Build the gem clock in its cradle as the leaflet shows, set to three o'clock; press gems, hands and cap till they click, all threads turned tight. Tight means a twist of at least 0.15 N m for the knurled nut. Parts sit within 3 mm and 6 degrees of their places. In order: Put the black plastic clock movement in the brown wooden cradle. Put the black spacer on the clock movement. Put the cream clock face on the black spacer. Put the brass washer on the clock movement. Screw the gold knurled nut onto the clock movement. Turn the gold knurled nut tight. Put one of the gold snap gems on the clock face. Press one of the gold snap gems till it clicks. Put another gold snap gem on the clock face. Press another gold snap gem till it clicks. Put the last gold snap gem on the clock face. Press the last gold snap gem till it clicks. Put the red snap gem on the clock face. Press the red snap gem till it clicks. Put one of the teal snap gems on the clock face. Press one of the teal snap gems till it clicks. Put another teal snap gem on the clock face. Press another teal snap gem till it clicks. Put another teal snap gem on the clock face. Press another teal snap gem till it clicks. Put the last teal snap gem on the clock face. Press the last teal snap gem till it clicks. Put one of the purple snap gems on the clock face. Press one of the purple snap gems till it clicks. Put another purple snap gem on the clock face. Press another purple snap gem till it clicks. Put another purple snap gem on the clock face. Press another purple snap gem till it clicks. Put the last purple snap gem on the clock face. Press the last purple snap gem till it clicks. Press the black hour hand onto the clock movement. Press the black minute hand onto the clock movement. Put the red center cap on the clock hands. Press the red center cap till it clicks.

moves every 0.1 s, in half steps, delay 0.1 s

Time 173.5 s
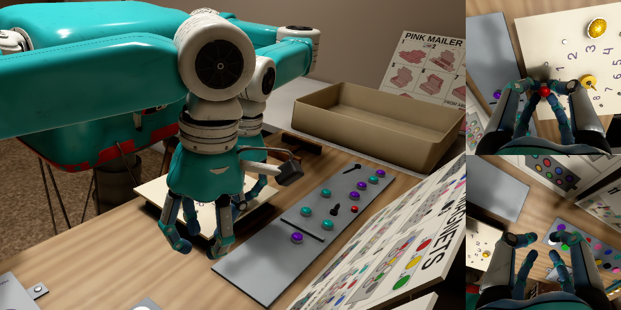C527 R494570331499600500415499447030t500478623i522500623m500522623r478500623e424532322 L506590383499600500400499505018t500517623i515500622m500485622r484500622e535536449

L499498502
L500502500
L501506498
L500508500499500497500
L499508502
L497508501
L499508502
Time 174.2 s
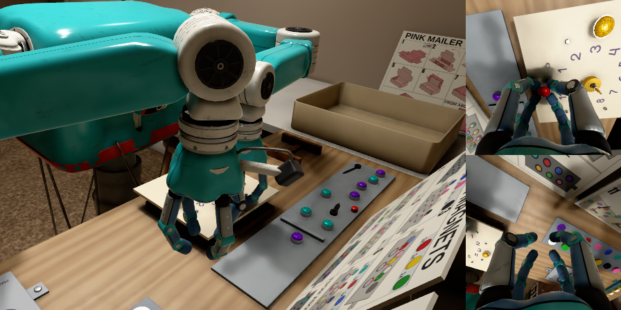C527 R494570331499600500415499447030t500478623i522500623m500522623r478500623e424532322 L507592382501600500400501505018t500517623i515500622m500485622r484500622e535537449

L500508500
L499508502
L499496502
Li494499498r508499497
hold
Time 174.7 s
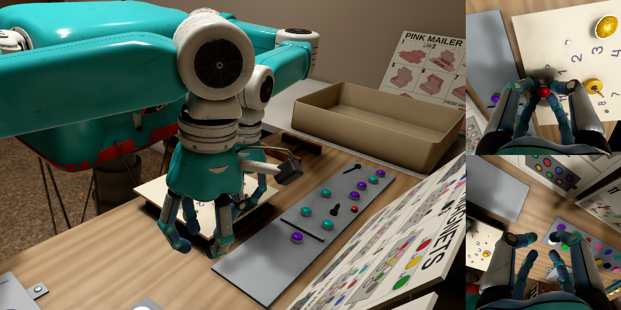C527 R494570331499600500415499447030t500478623i522500623m500522623r478500623e424532322 L507593382500600500400500505018t500516623i515500622m500485622r484500622e535538449

L499498502
Li493499497r507499497
hold
Lt500497499i496499498m500505498r504499498
Lt500499500i499500500m500501500r501500500
L500496500t500501500i501500500m500499500r499500500
Lt500503500i503500500m500497500r498500500
L499492502t500504500i504500500m500496500r496500500
L497484501i504500500
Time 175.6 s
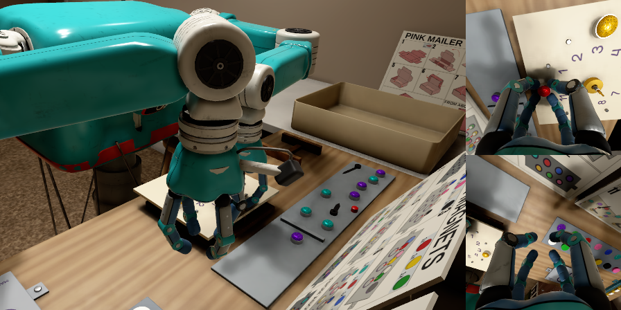C527 R494570331499600500415499447030t500478623i522500623m500522623r478500623e424532322 L507593382501600500400501505021t500518623i517500623m500484623r483500623e535537449

L497478501m500496500
L497484501i502500500r498500500
hold
Li501500500
hold
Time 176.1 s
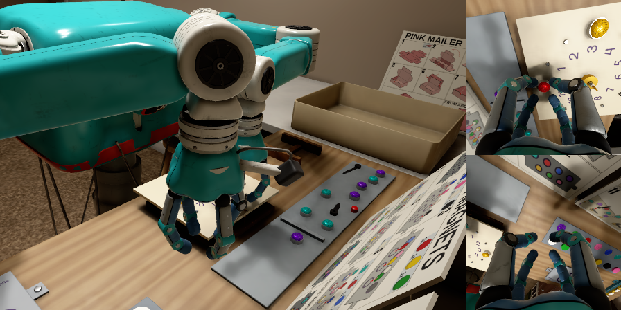C527 R494570331499600500415499447030t500478623i522500623m500522623r478500623e424532322 L507590382501600500400501505029t500521624i521500623m500479623r479500623e535536449

Lt500494499i495500500m500506500r506500500
L499500502i495500500m500509500r509500500
Lt500494500m500504500r504500500
L499500502t500496500i495500500m500505500r505500500
L499502502t500496500i495500500m500503500r503500500
L499508502t500499499i498500499m500502499r502500499
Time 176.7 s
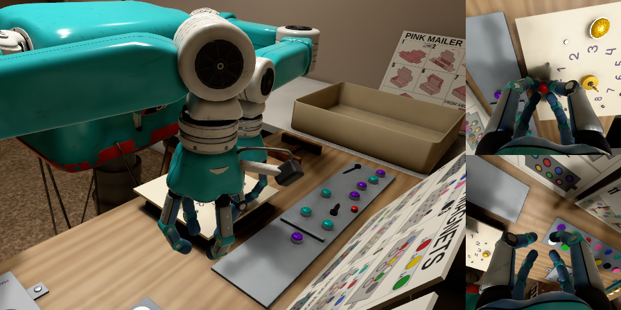C527 R494570331499600500415499447030t500478623i522500623m500522623r478500623e424532322 L507590382501600500400501505015t500514623i516500623m500486623r485500623e535536449

L497512501t500494497i492500496m500509496r509500496
L496514502
L496518502
Lt500496499
hold
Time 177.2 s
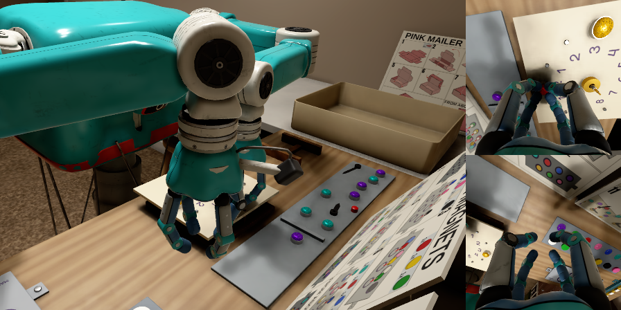C527 R494570331499600500415499447030t500478623i522500623m500522623r478500623e424532322 L506592383501600499400501505011t500511622i512500622m500487622r487500622e535537449

hold
L502498501502498501500t500498499i496500498m500505498r505500498
L509482501502494501500t500500499i499500500m500501500r501500500
L530472499500480500500t500501500i501500500m500499500r499500500
L554472499500464500500t500504501i505500501m500494501r495500501
L579490499500446500500t500509501i510500501m500490501r490500501
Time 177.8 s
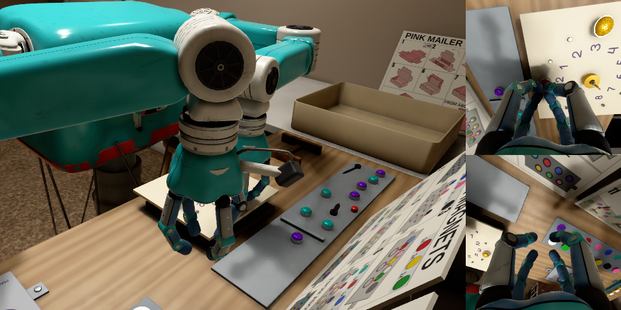C527 R494570331499600500415499447030t500478623i522500623m500522623r478500623e424532322 L509589382500600500400500498009t500511621i511500621m500489622r489500622e536535450

L594506497500434500500t500509501i509500501m500491501r491500501
L602518497500430500500i507500501
L599522498500430500500
L592522498500432500500t500502500m500498500r498500500
L580522497500440500500
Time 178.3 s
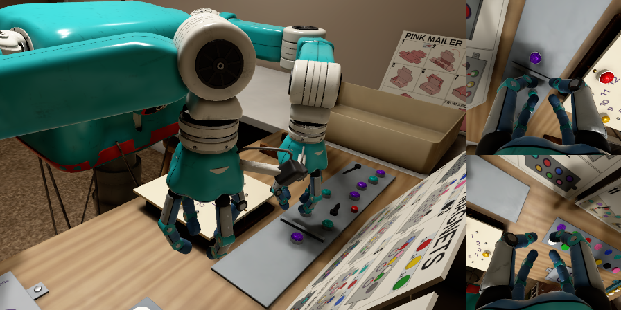C527 R494570331499600500415499447030t500478623i522500623m500522623r478500623e424532322 L535591381500600501418500442029t500521623i521500623m500479623r479500623e539537453

L557520498500454500500
L532512500500470500500
L512506501
L502502501499496497500
hold
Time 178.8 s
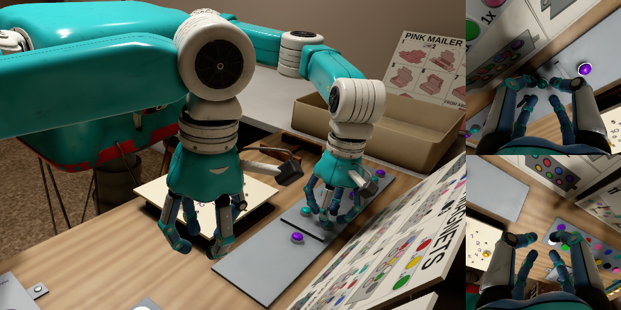C527 R494570331499600500415499447030t500478623i522500623m500522623r478500623e424532322 L548597381499600501445500416031t500522623i521500623m500478623r478500623e538540452

hold
L501502498
L504508498
L503512499
L500512500
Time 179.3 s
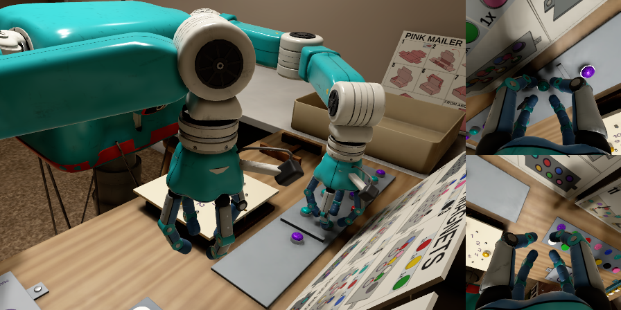C527 R494570331499600500415499447030t500478623i522500623m500522623r478500623e424532322 L549598381500600501446501416031t500522623i521500623m500478623r478500623e538540452

L497514501497500501500
L497512501
L499506502500500500500
hold
hold
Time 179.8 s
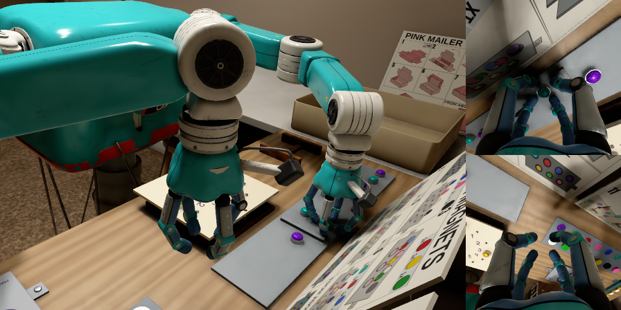C527 R494570331499600500415499447030t500478623i522500623m500522623r478500623e424532322 L549601381500600500446500416031t500522623i521500623m500478623r478500623e538542452

hold
L500500500t500496500i496500500m500504500r504500500
L500502500
Lt500496500r505500500
Lt500496500i496500500m500505500r505500500
Lt500496500i496500500m500505500r506500500
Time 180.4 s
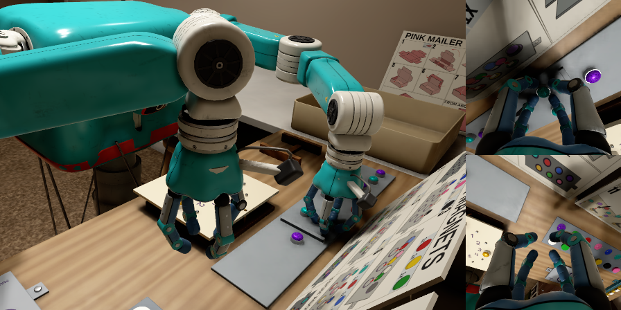C527 R494570331499600500415499447030t500478623i522500623m500522623r478500623e424532322 L549601381499600500445500416024t500518623i518500623m500481623r479500623e537542452

hold
Lt500499500m500502499r504500499
Lt500496498i494500497m500507496r509500496
hold
L502502501t500494498i493500497m500508497r510500496
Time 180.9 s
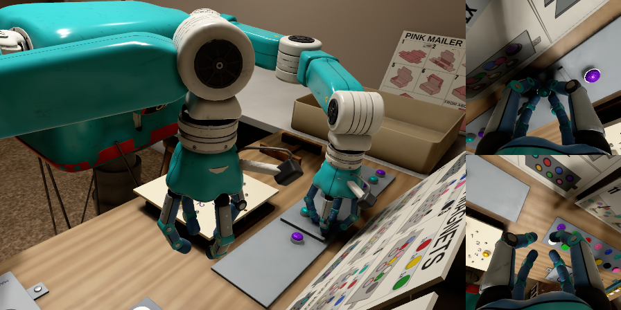C527 R494570331499600500415499447030t500478623i522500623m500522623r478500623e424532322 L549601381499600500445500416019t500516623i515500623m500484623r480500624e537542452

L501494503t500495498i494500498r506500498
L499484502
L489468502
L472458502498498499500i494500497r505500498
L447458507500496500500
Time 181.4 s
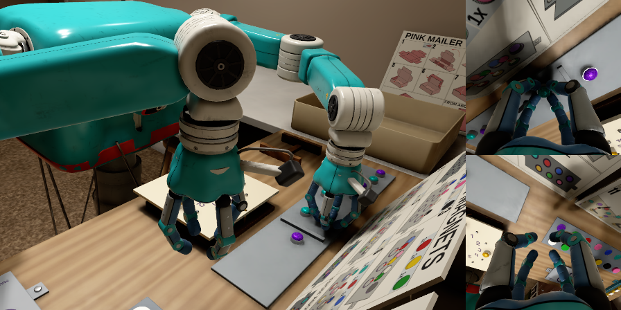C527 R494570331499600500415499447030t500478623i522500623m500522623r478500623e424532322 L548598381500600500446500416018t500515623i514500623m500484623r483500623e538540452

L425462509500492500500
L410466511500492500500
L403470513500492500500
L402472512500490500500
L400472511500490500500
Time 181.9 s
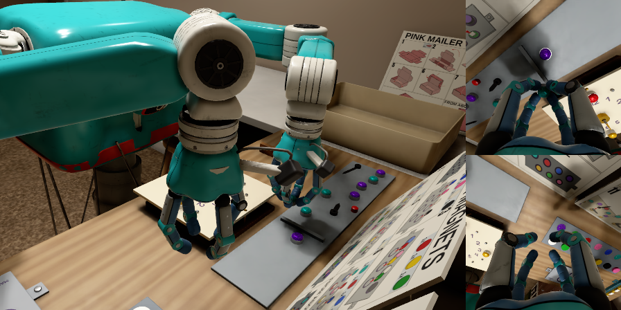C527 R494570331499600500415499447030t500478623i522500623m500522623r478500623e424532322 L528589383500600499451499413018t500515623i514500622m500484623r483500623e540535455

L400472511500490500500
L400472511500490500500
L399476513502492501500m501508496
L399484513502492501500
L400498511500490500500m501508496
